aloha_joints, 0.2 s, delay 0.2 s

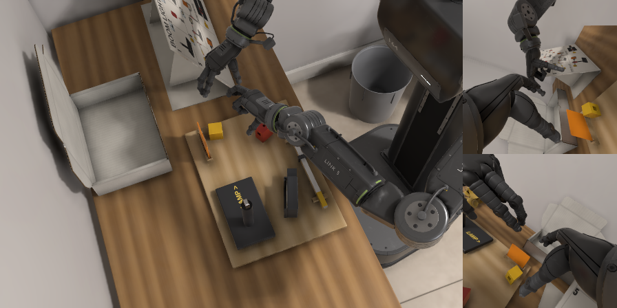R joints 22 68 -28 131 39 -57 58, 491 -237 184, 23 25 -94, 97 1 24, 81, tips 13 -11 103, 20 89 104, 5 90 105, -8 34 56, -18 33 50. L joints 75 25 -88 107 44 -25 4, 493 -132 208, 49 -40 -78, 7 90 -42, 81, tips 13 11 103, 20 -89 104, 6 -89 105, -8 -34 56, -18 -33 50. Torso joints 714. Base. Camera 769 477 1289, -17 -43 -89, -87 49 -7
[1.313, 0.433, -1.539, 1.860, 0.768, -0.433, 0.073, 1.00, 0.013, 0.011, 0.103, 0.020, -0.089, 0.104, 0.006, -0.089, 0.105, -0.008, -0.034, 0.056, -0.018, -0.033, 0.050, 0.376, 1.184, -0.481, 2.279, 0.689, -0.991, 1.014, 1.00, 0.013, -0.011, 0.103, 0.020, 0.089, 0.104, 0.005, 0.090, 0.105, -0.008, 0.034, 0.056, -0.018, 0.033, 0.050, 0.714, 0.000, 0.000, 0.000]

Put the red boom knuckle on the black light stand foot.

[1.180, 0.353, -1.491, 1.789, 1.144, -0.662, 0.124, 1.00, 0.013, 0.010, 0.103, 0.020, -0.089, 0.104, 0.006, -0.089, 0.105, -0.008, -0.034, 0.056, -0.018, -0.033, 0.051, 0.375, 1.183, -0.481, 2.279, 0.688, -0.989, 1.014, 1.00, 0.013, -0.010, 0.103, 0.019, 0.089, 0.104, 0.005, 0.090, 0.105, -0.009, 0.034, 0.056, -0.017, 0.032, 0.050, 0.714, 0.000, 0.000, 0.000]
